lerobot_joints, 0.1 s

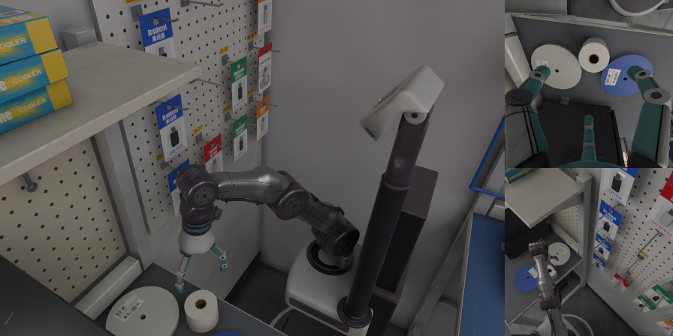R joints -60 34 36 104 -96, 270 365 192, 6 10 -99, -91 41 -1, 107, tips 0 -60 123, 52 30 123, -52 30 124. Torso joints 481. Camera -86 727 839, 40 -69 -60, -86 -51 0
{"j1.pos": -59.9, "j2.pos": 34.0, "j3.pos": 35.7, "j4.pos": 103.5, "j5.pos": -95.9, "grip.pos": 90, "thumb_x.pos": 0.0, "thumb_y.pos": -60.5, "thumb_z.pos": 123.3, "index_x.pos": 52.2, "index_y.pos": 30.2, "index_z.pos": 123.2, "middle_x.pos": -52.2, "middle_y.pos": 30.2, "middle_z.pos": 123.6, "t1.pos": 481.0}

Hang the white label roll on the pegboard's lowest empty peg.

{"j1.pos": -60.0, "j2.pos": 33.6, "j3.pos": 36.9, "j4.pos": 102.8, "j5.pos": -95.7, "grip.pos": 90, "thumb_x.pos": 0.0, "thumb_y.pos": -60.2, "thumb_z.pos": 123.0, "index_x.pos": 52.4, "index_y.pos": 30.6, "index_z.pos": 123.1, "middle_x.pos": -52.3, "middle_y.pos": 30.6, "middle_z.pos": 123.5, "t1.pos": 481.0}
